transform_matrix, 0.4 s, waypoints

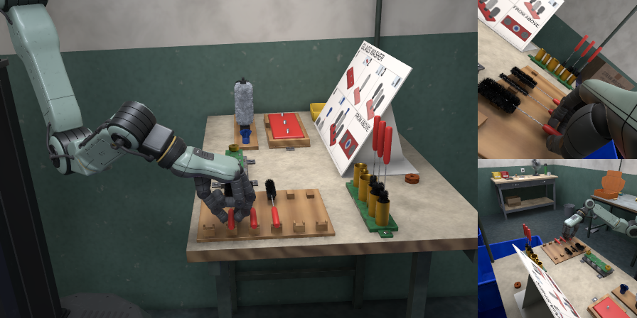R 591 -294 888, 21 2 -98, 97 12 21, 10, tips 19 41 148, 31 70 150, 8 70 149, -14 48 79. Base. Camera 713 -1136 1349, -11 92 -38, 99 10 -5
matrix: -0.118 0.971 0.208 0.591 0.993 0.116 0.022 -0.294 -0.002 0.209 -0.978 0.888; gripper: 0.010; thumb: 0.019 0.041 0.148; index: 0.031 0.070 0.150; middle: 0.008 0.070 0.149; ring: -0.014 0.048 0.079
base: 0.000 0.000 0.000

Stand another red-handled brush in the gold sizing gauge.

matrix: -0.130 0.966 0.226 0.607 0.989 0.144 -0.046 -0.294 -0.077 0.217 -0.973 0.933; gripper: 0.000; thumb: 0.021 0.049 0.146; index: 0.030 0.066 0.148; middle: 0.008 0.066 0.148; ring: -0.014 0.048 0.073
